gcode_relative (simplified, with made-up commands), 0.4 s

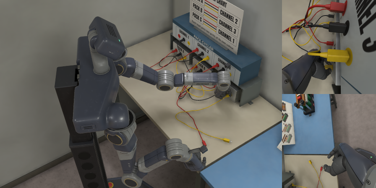R 423 -212 1030, 52 73 -43, 18 -59 -78, 13, tips 15 27 124, 15 67 125, 6 43 74, -10 41 66, -22 39 60. L 698 274 901, 68 6 -73, 61 -60 52, 0, tips 8 -39 122, 16 -60 126, 7 -45 63, -10 -43 56, -22 -42 51. Base. Camera 137 -1082 2266, 3 73 -69, 99 -10 -6

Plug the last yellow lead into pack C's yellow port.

T1 G91 G1 X-0.1 Y0.8 Z0.2 A0.0 B0.0 C0.0 S13.3
T2 G91 G1 X-8.3 Y-2.6 Z-1.4 A-0.1 B-0.4 C-3.5 S0.0
T2 M100 (thumb) -1.1 -0.4 -0.1
M100 (base) 0.3 0.1 0.0
